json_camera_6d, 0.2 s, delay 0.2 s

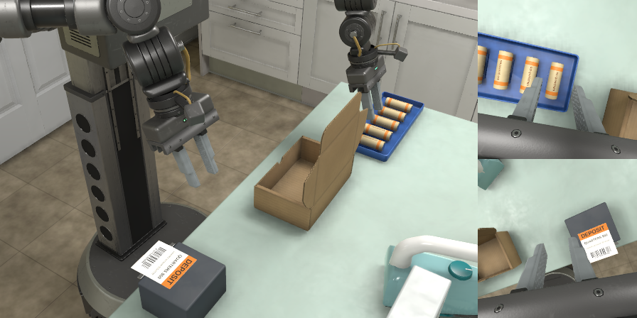R -61 23 918, 31 83 46, -69 53 -49, 30. L 326 -119 1351, 28 85 44, -55 52 -65, 40. Base. Camera 863, 0 -78 -62
{"right": {"position": [-0.061, 0.023, 0.918], "rotation": [0.650, 0.166, -0.742, -0.694, 0.529, -0.489], "gripper": 0.030}, "left": {"position": [0.326, -0.119, 1.351], "rotation": [0.786, 0.060, -0.616, -0.550, 0.523, -0.651], "gripper": 0.040}, "base": [0.000, 0.000, 0.000]}

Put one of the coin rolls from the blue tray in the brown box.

{"right": {"position": [-0.053, 0.022, 0.914], "rotation": [0.788, 0.053, -0.613, -0.546, 0.521, -0.656], "gripper": 0.030}, "left": {"position": [0.325, -0.091, 1.373], "rotation": [0.786, 0.056, -0.615, -0.549, 0.521, -0.654], "gripper": 0.040}, "base": [0.000, 0.000, 0.000]}
